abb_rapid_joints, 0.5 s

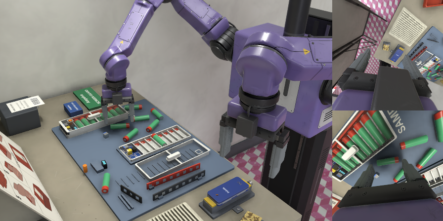R joints 150 38 9 107 115 62 123, 479 -335 853, 0 0 -100, -88 48 1, 78. L joints 145 38 47 85 -13 -112 84, 522 256 1067, 0 0 -100, 27 -96 0, 94. Torso joints 646. Base. Camera 991 600 1505, -52 -68 -51, -80 61 0
T_ROB_R: MoveAbsJ [149.7,37.8,9.0,107.3,114.8,62.4,123.5], vmax, fine, tool0;
T_ROB_R: g_MoveTo 77.6;
T_ROB_L: MoveAbsJ [144.9,38.3,46.8,85.0,-13.3,-112.2,83.5], vmax, fine, tool0;
T_ROB_L: g_MoveTo 94.0;
Set_torso [645.9];
Set_base [0.0,0.0,0.0];

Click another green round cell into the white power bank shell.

T_ROB_R: MoveAbsJ [148.5,37.9,9.0,107.6,114.4,60.9,124.6], vmax, fine, tool0;
